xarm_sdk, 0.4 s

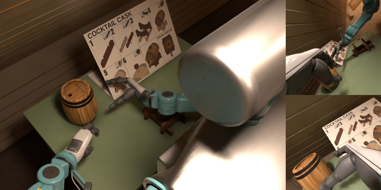R 535 -40 889, 53 79 -31, 83 -56 0, 96, tips 15 -12 123, 21 101 126, 4 106 126. L 415 131 899, 25 -44 -87, -44 75 -50, 33, tips 15 -23 125, 21 -71 125, 4 -71 126. Base. Camera -2 303 1705, 44 -42 -80, -68 -73 1
right.set_servo_cartesian([535.0, -40.5, 889.0, -179.8, -72.1, 55.6])
right.set_gripper_position(850)
right.move_thumb(14.9, -12.2, 122.9)
right.move_index(21.4, 101.4, 125.6)
right.move_middle(4.0, 106.5, 125.5)
left.set_servo_cartesian([414.6, 131.5, 899.2, -149.9, -0.3, -149.9])
left.set_gripper_position(296)
left.move_thumb(15.4, -22.5, 124.8)
left.move_index(21.0, -70.8, 125.2)
left.move_middle(4.2, -71.2, 125.6)
base.move(0.0, 0.0, 0.0)

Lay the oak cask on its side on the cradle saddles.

right.set_servo_cartesian([553.4, -11.1, 873.8, -179.8, -72.0, 55.5])
right.move_thumb(14.8, -11.8, 122.7)
right.move_index(21.6, 105.7, 123.9)
right.move_middle(4.0, 106.4, 125.6)
left.set_servo_cartesian([414.8, 131.3, 899.0, -149.9, -0.3, -149.9])
left.set_gripper_position(293)
left.move_thumb(15.6, -22.6, 124.8)
left.move_index(21.0, -70.9, 125.2)
left.move_middle(4.2, -71.3, 125.5)
base.move(0.1, 0.0, 0.0)
